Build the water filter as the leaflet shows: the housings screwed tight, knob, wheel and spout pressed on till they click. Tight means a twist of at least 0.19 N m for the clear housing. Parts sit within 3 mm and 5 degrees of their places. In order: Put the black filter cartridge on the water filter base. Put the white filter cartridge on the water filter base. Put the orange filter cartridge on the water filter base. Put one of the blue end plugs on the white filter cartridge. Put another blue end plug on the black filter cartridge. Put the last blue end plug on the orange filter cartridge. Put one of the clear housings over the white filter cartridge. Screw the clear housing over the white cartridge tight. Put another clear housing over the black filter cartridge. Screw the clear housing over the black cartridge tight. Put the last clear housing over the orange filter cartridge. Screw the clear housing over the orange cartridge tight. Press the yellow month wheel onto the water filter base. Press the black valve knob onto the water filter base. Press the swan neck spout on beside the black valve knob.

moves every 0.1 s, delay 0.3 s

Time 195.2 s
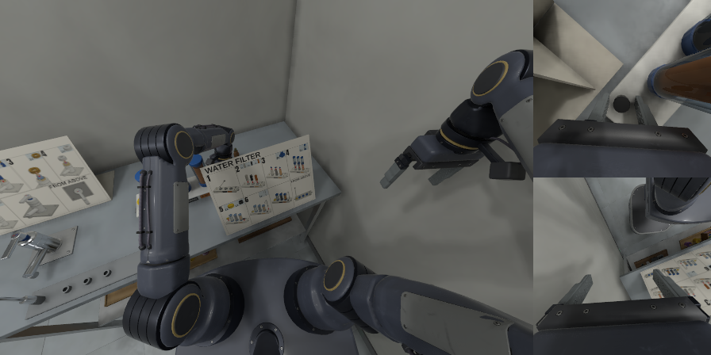C554 R585588309500600500400500493110e563534234 L450671368485595473413500550045e445570321

L500445498
L499442499500499500500
L498441498501497500500
L492445492503491501500
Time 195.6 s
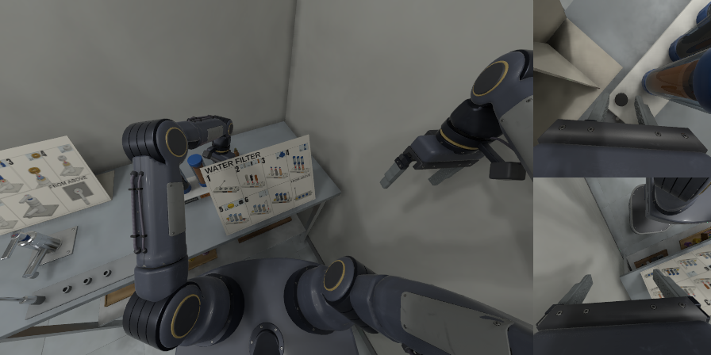C554 R585588309500600500400500493110e563534234 L450654368485595474413500550045e444562315

L485450486505483502500
L477462479508474502500
L472474475510467501497
L469489473511463501500e484475461
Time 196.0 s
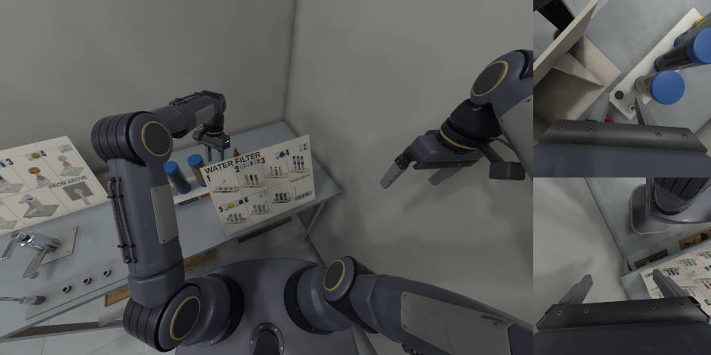C554 R585588309500600500400500493110e563534234 L447632365487596476408497539045e442552306

L468497473510461500500
L468502472509460499500
L467504471509460498497
L466505470508459498500
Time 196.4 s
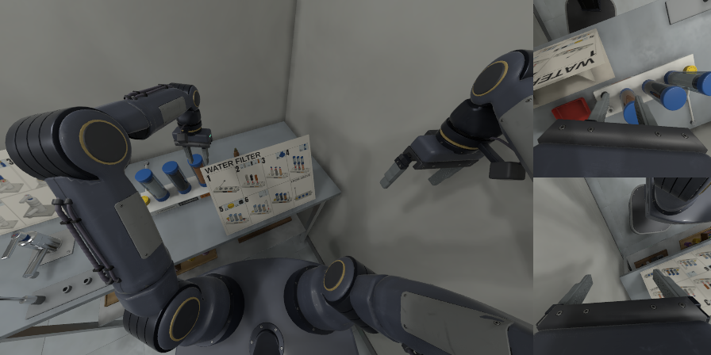C554 R585588309500600500400500493110e563534234 L436625355495599485401494489044e435541290

L466504470506458498500
L463502469505456497500
L463501468505456497500
L461500467504456498500
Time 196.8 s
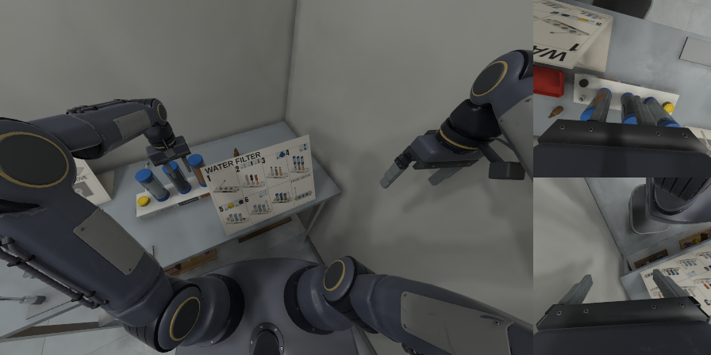C554 R585588309500600500400500493110e564534234 L422627344503600496424500435041e428536275

L460499466503456498497
L458497466503455499500
L458496466502455499500
L457495466502454500500
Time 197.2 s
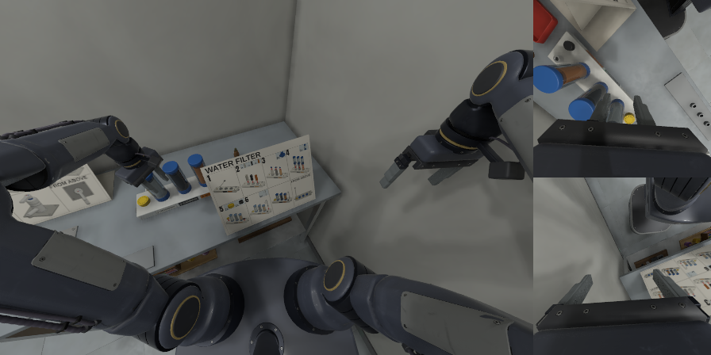C554 R585588309500600500400500493110e564534234 L404627329507600507483508402041e423535260

L457494465502455500500
L456493465502455500500
L455492464502455500500
L455492465503455499500
